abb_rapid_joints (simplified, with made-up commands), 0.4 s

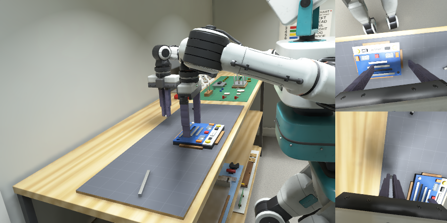R joints 92 19 -79 65 87 -100 -34, 571 -122 66, 1 0 -100, -99 16 -1, 10. L joints 111 19 -102 97 -71 83 -111, 427 39 72, 0 0 -100, 11 99 0, 124. Torso joints 231. Base. Camera 258 874 408, 28 -91 -31, -96 -27 -8
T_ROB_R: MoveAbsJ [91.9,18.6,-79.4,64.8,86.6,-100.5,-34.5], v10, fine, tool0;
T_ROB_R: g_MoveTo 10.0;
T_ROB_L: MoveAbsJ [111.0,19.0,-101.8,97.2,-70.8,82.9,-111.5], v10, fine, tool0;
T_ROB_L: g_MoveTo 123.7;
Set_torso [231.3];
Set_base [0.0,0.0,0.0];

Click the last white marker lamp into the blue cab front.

T_ROB_R: MoveAbsJ [91.8,17.1,-79.2,66.4,86.8,-100.8,-31.4], v60, fine, tool0;
T_ROB_R: g_MoveTo 0.0;
T_ROB_L: MoveAbsJ [112.1,34.8,-105.7,98.9,-72.5,84.6,-120.0], v300, fine, tool0;
Set_base [-0.2,-0.1,0.0];
